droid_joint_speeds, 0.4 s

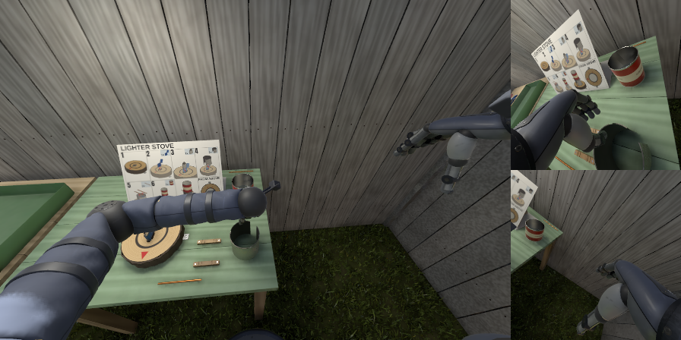R joints 36 124 -14 127 111 -59 27, 373 -379 421, 0 0 -100, 100 0 0, 96, tips 15 -12 123, 21 106 124, 4 106 125, -13 107 122, -28 104 102. L joints 69 14 -86 107 37 -115 118, 482 26 135, 0 0 -100, -82 -58 -1, 34, tips 15 -22 124, 21 -71 125, 4 -71 125, -13 -72 122, -28 -74 109. Torso joints 749. Base. Camera 134 -8 649, 75 -7 -65, -9 -100 0

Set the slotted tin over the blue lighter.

[-0.01, 0.00, 0.00, 0.01, -0.01, 0.01, 0.01, 0.00, 0.000, 0.000, 0.000, 0.000, 0.000, 0.000, 0.000, 0.000, 0.000, 0.000, 0.000, 0.000, 0.000, 0.000, 0.000, 0.00, 0.01, -0.03, -0.02, 0.02, 0.03, 0.03, 0.64, 0.000, 0.000, 0.000, 0.000, 0.000, 0.000, 0.000, 0.000, 0.000, 0.000, 0.000, 0.000, 0.000, 0.000, 0.000, 0.003, 0.000, 0.000, 0.000]
